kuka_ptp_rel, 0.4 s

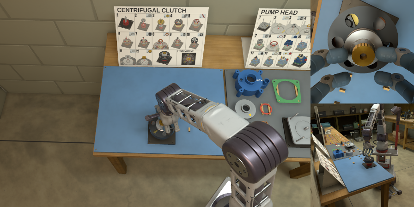R joints 15 15 120 1 45 13, 735 -113 108, 2 0 -100, 88 -47 1, 32, tips 18 -24 131, 18 24 131, -18 24 131, -18 -24 130. Torso joints 346. Base. Camera 518 217 1199, 26 -31 -92, -77 -64 0

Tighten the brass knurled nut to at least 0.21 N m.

PTP_REL {A1 -0.42, A2 1.53, A3 -2.34, A4 0.00, A5 0.82, A6 -47.71}
